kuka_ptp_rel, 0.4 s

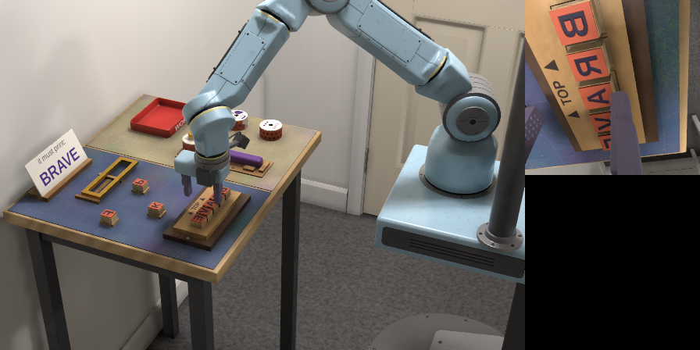R joints -18 47 34 94 -52 63 -39, 485 336 61, 0 -8 -100, -100 2 0, 57. Torso joints 493. Base. Camera -117 1535 991, 32 -77 -55, -92 -39 0

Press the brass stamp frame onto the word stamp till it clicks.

PTP_REL {A1 2.84, A2 5.02, A3 -0.50, A4 -11.66, A5 -1.81, A6 4.59, A7 -9.51}
